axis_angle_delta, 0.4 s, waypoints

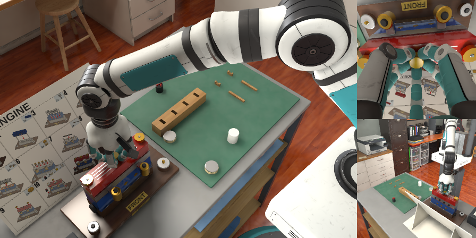R 516 389 192, 0 0 -100, 80 60 0, 18, tips 0 -17 146, 16 -5 146, 11 14 146, -10 14 146, -16 -5 146. Base. Camera 43 588 951, 47 -41 -78, -65 -76 1

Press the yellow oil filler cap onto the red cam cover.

position: 0.0 0.0 -0.9; gripper: 0.4; thumb: 0.0 1.2 -0.7; index: -1.8 0.6 -1.1; middle: -1.1 -1.5 -1.0; ring: 1.2 -1.4 -1.0; little: 1.6 0.5 -0.9
base: 0.0 0.0 0.0
